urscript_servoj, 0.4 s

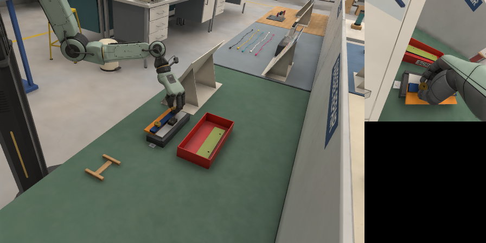R joints 20 10 88 -31 -77 59, 553 -266 76, 0 0 -100, 23 -97 0, 19, tips 21 35 148, 31 75 150, 7 73 149, -14 52 67. Torso joints 825. Base. Camera 118 -1179 712, 39 72 -57, 91 -41 10
servoj([0.3407, 0.1766, 1.5306, -0.5427, -1.3521, 1.0224])
rq_move(212)
set_thumb([0.021, 0.035, 0.148])
set_index([0.031, 0.075, 0.150])
set_middle([0.007, 0.073, 0.149])
set_ring([-0.014, 0.052, 0.067])
set_torso([0.825])
set_base([0.000, 0.000, 0.0000])

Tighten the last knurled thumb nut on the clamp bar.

servoj([0.3967, 0.1300, 1.5914, -0.4126, -1.2210, 0.7246])
rq_move(206)
set_thumb([0.021, 0.034, 0.148])
set_index([0.031, 0.076, 0.150])
set_middle([0.007, 0.074, 0.149])
set_base([0.000, 0.000, -0.0002])
